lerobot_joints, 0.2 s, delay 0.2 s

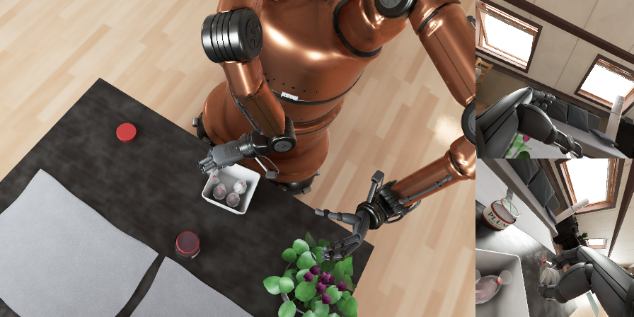R joints -14 95 14 91 67 -89 -22, 444 -24 577, 19 -33 -93, 71 -61 36, 32, tips 13 15 105, 20 60 105, 5 60 105, -8 36 47. L joints 49 66 4 99 -75 -85 64, 500 281 764, 52 -85 -4, -79 -46 -40, 81, tips 13 10 103, 18 -89 104, 3 -89 105, -11 -90 102. Torso joints 5. Camera 822 146 1597, -39 -11 -91, -52 85 12
{"right_j1.pos": -14.0, "right_j2.pos": 94.8, "right_j3.pos": 13.6, "right_j4.pos": 91.0, "right_j5.pos": 66.9, "right_j6.pos": -88.6, "right_j7.pos": -21.9, "right_grip.pos": 40, "right_thumb_x.pos": 12.6, "right_thumb_y.pos": 15.3, "right_thumb_z.pos": 104.6, "right_index_x.pos": 20.3, "right_index_y.pos": 59.8, "right_index_z.pos": 105.2, "right_middle_x.pos": 5.4, "right_middle_y.pos": 60.2, "right_middle_z.pos": 105.4, "right_ring_x.pos": -8.2, "right_ring_y.pos": 35.7, "right_ring_z.pos": 47.2, "left_j1.pos": 49.3, "left_j2.pos": 66.3, "left_j3.pos": 4.2, "left_j4.pos": 98.8, "left_j5.pos": -75.2, "left_j6.pos": -85.4, "left_j7.pos": 64.5, "left_grip.pos": 100, "left_thumb_x.pos": 12.6, "left_thumb_y.pos": 10.3, "left_thumb_z.pos": 103.3, "left_index_x.pos": 17.8, "left_index_y.pos": -89.0, "left_index_z.pos": 104.3, "left_middle_x.pos": 3.3, "left_middle_y.pos": -89.5, "left_middle_z.pos": 105.3, "left_ring_x.pos": -10.6, "left_ring_y.pos": -90.1, "left_ring_z.pos": 102.1, "t1.pos": 4.7}

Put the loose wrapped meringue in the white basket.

{"right_j1.pos": -17.9, "right_j2.pos": 100.3, "right_j3.pos": 16.5, "right_j4.pos": 86.7, "right_j5.pos": 70.1, "right_j6.pos": -91.8, "right_j7.pos": -18.7, "right_grip.pos": 21, "right_thumb_x.pos": 12.8, "right_thumb_y.pos": 24.0, "right_thumb_z.pos": 103.5, "right_index_x.pos": 19.9, "right_index_y.pos": 56.3, "right_index_z.pos": 104.5, "right_middle_x.pos": 5.3, "right_middle_y.pos": 55.3, "right_middle_z.pos": 104.2, "right_ring_x.pos": -8.2, "right_ring_y.pos": 35.7, "right_ring_z.pos": 47.1, "left_j1.pos": 49.3, "left_j2.pos": 66.4, "left_j3.pos": 4.2, "left_j4.pos": 98.7, "left_j5.pos": -75.2, "left_j6.pos": -85.4, "left_j7.pos": 64.5, "left_grip.pos": 100, "left_thumb_x.pos": 12.6, "left_thumb_y.pos": 10.3, "left_thumb_z.pos": 103.3, "left_index_x.pos": 17.8, "left_index_y.pos": -89.0, "left_index_z.pos": 104.3, "left_middle_x.pos": 3.3, "left_middle_y.pos": -89.5, "left_middle_z.pos": 105.3, "left_ring_x.pos": -10.6, "left_ring_y.pos": -90.1, "left_ring_z.pos": 102.1, "t1.pos": 4.7}
